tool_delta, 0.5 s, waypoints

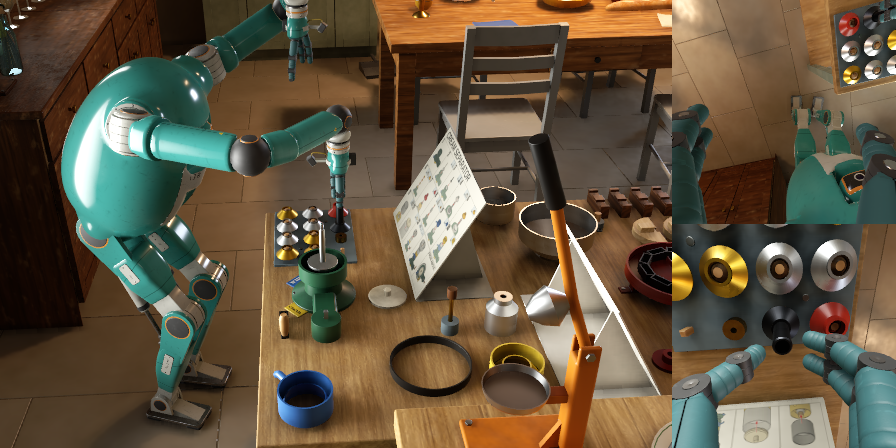R -9 1027 1867, 0 100 4, -5 -4 100, 33, tips 0 -25 146, 12 24 146, -12 25 147. L -117 756 2146, 0 100 0, -24 0 -97, 126, tips 0 75 145, 12 -74 147, -12 -74 147. Base. Camera 1871, -1 51 86, 100 2 0

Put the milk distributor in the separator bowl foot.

R499497514500500500489t500505500i500495500m500495500 L500500500 B500500500
